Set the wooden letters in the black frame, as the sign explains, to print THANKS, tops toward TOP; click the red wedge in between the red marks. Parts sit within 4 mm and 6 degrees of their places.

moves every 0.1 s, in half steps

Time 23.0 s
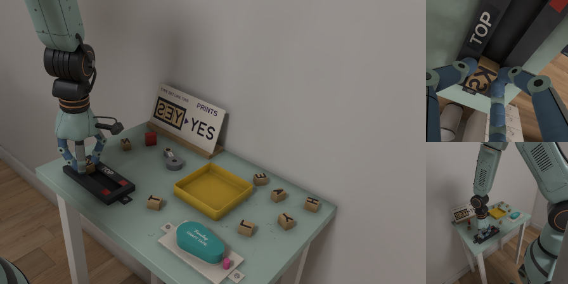C531 R434628430497600502437500422018t500465647i507505647m494505647e432487392

R499500502t500494500i503502500m495503500
Rt500477499i510506500m490506500
Rt500472498i510506499m490506499
Rt500480498i509505500m491505500
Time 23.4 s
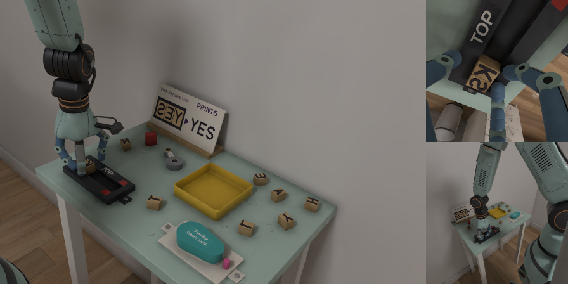C531 R434628430497600502437500422046t500442646i515510646m486510646e432487392

Rt500501500i502501500m497501500
Rt500510501i499499501m500499501
Rt500511501
Ri498498500
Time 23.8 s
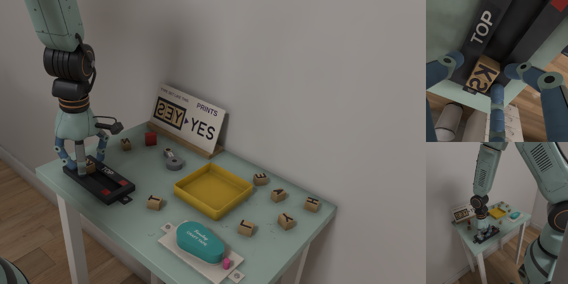C531 R434628430497600502437500422042t500450646i516510647m484510647e432487392

Rm501499500
hold
hold
R500482500
R501466503500502500500
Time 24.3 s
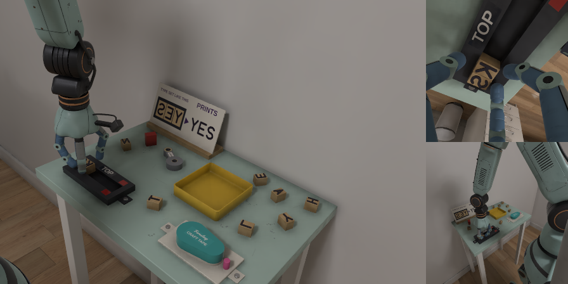C531 R434626430497600502437500422040t500451647i515509647m485509647e431486391

R507464514500516500500
R513470528498532499500
R520478542498552499500
R522488548498566499500
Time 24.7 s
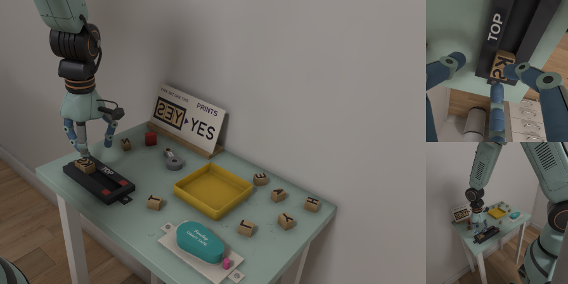C531 R436620436498600502421500439040t500451647i515508647m485509647e431484388

R521494550498574499500
R523496550501574498500
R523498550501574498500
R523500550500574500500
